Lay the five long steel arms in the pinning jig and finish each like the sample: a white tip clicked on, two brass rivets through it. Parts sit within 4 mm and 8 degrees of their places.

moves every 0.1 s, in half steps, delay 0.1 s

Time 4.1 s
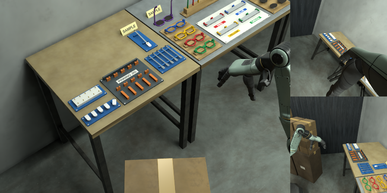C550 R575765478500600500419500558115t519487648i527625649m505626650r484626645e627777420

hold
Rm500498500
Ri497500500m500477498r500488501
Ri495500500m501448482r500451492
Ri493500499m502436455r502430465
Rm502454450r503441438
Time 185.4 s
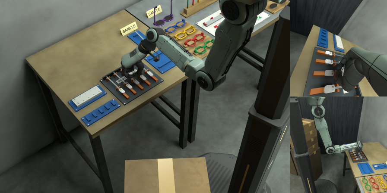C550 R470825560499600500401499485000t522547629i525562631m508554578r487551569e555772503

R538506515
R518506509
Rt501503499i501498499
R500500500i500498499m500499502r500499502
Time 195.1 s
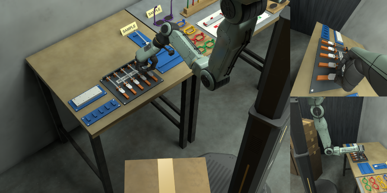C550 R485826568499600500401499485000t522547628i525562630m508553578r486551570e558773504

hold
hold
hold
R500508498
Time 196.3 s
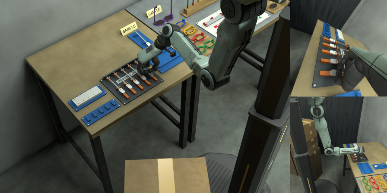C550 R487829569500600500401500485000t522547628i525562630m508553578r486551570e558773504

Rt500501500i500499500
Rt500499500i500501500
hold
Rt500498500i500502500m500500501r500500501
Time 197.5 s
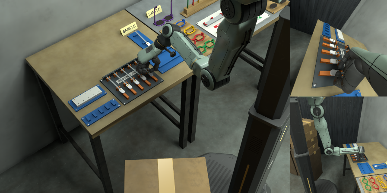C550 R487829569500600500401500485003t522541629i524572631m508552589r487548579e558773504

R476484489r500500501
R455492478
R433498470
R415500463
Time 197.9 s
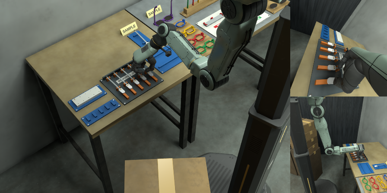C550 R482826567500600500401500485002t522541629i524572631m508552589r487548580e557772504

R409500459
R407500459
R407500459
R407498459
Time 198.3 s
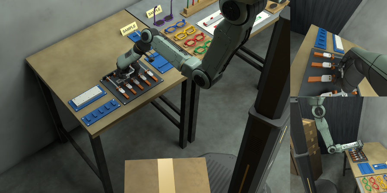C550 R460826557501600500401501485002t522541629i524572631m508552589r487548580e550771506

R407498459
R407500459
R407500459
R407498459
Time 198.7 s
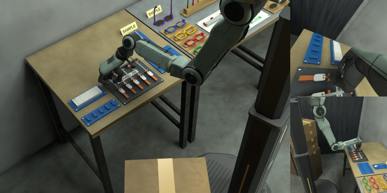C550 R440826548501600500401501484002t522541629i524572631m508552589r487548580e540768508

R407498459
R407500459
R407500459
R407498459
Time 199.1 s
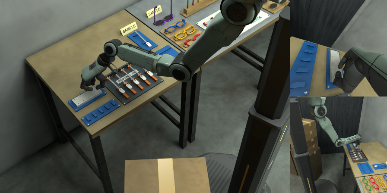C550 R419827539501600500401501484002t522541629i524572631m508552589r487548580e526763509

R411498461
R419498465
R441498474
R464498485
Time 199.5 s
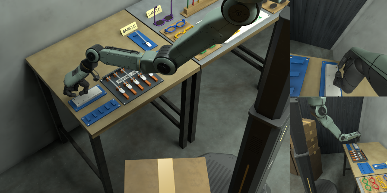C550 R401826530501600500401501484002t522541629i524572631m508552589r487548580e510753510

R484500493
hold
hold
hold
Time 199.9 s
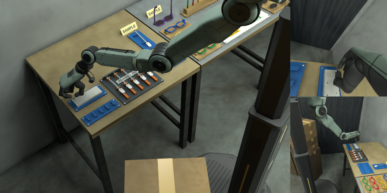C550 R397826529500600500401500485002t522541629i524572631m508552589r487548580e505750510

R500512502
R500522502
R502522502
R500516500
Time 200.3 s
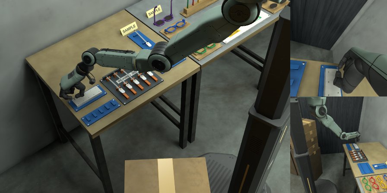C550 R397829529500600500401500485002t522541629i524572631m508552589r487548580e504749510

R500510500
hold
hold
Rt500501500i500498500
Rt500505500i500495500
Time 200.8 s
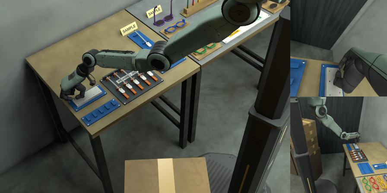C550 R397831529500600500401500485002t522541629i524572631m508552589r487548580e504748511

hold
Rt500504500i501495500
Rt500503500i501495500
Rt500503500i501495500
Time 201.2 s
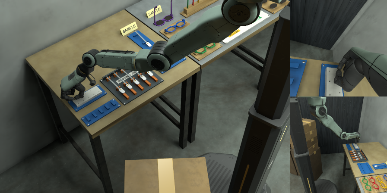C550 R397831529500600500401500485000t522545629i525567631m508552589r487548580e504748511

Rt500504500
Rt500500499i500499500
Rt500502498i500497498m500500499r500500498
Rt501502498m500500496r500500496
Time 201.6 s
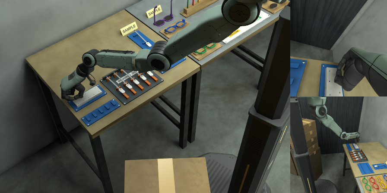C550 R397831529500600500401500485000t522548629i525564631m508552589r487548580e504748511

Rt501503498i501496498
R502498500m500500496r500500496
R502492500m500500496r500500497
R502484500m500500496r500500497
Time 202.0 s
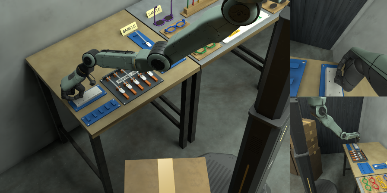C550 R397831529500600500401500485000t522547628i526563630m508552585r487548576e504748510

R510476504m500500496r500500497
R524474511
R551482524i500498499m500501497r500501498
R577494535
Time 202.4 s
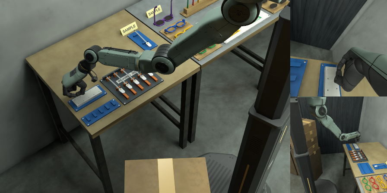C550 R401826531500600501401500485000t522547628i526562630m508552580r487548572e508752510

R593502541
R599502543t500504498r500501498
R601502545
R599502545
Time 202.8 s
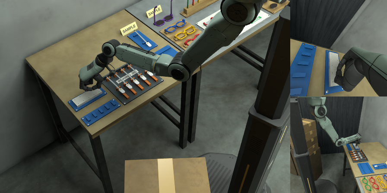C550 R422825540499600501401499485000t522547628i525562630m508553578r487550570e525762509

R599502545
R599502545
R601502545
R601500545
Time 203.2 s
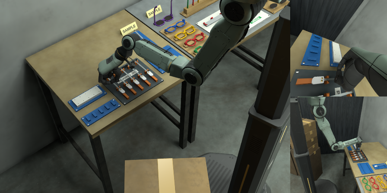C550 R443825550499600501401499485000t522547628i525563630m508553578r487550569e540768508

R599500545
R597502545
R599504545
R599502545
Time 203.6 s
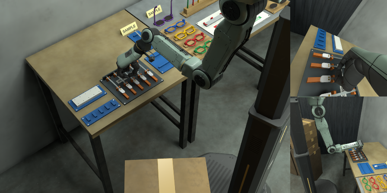C550 R462825559499600501401499485000t522547628i525563630m508553578r487550569e551771505

R597500545
R589502541
R565504530
R539506519
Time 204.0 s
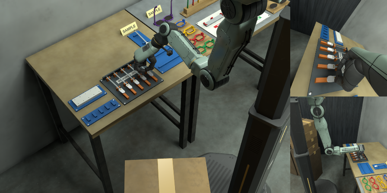C550 R485826569499600500401499485000t522547628i525563630m508553578r487550569e557772504

R518506511
hold
hold
R500500500
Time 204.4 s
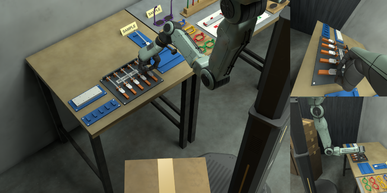C550 R488826571500600500401500485000t522547628i525563630m508553578r487550569e558772505

hold
R502506500
R502512500
R500512500
R500510500
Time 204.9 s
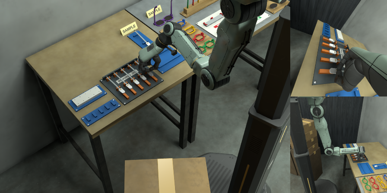C550 R488828571500600500401500485000t522547628i525563630m508553578r487550569e559772505

hold
hold
R502500500
R502492500
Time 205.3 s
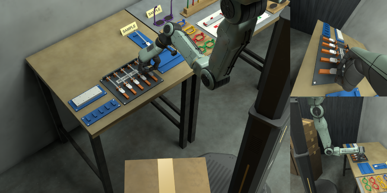C550 R488828571500600501401500485000t522548627i525563630m508553578r487550569e558772505

R502480500
R502470500500502502500
R504478498508506510500
R506490496515510521500
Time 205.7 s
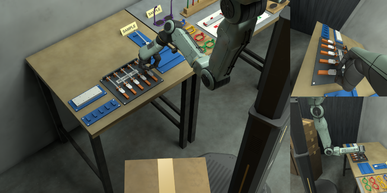C550 R489824571498600501401499486000t522548628i525563631m508553578r487550569e559773504

R508496494519512525500
R508494496521512527500
R508496496521514529500
R506498496521514529500
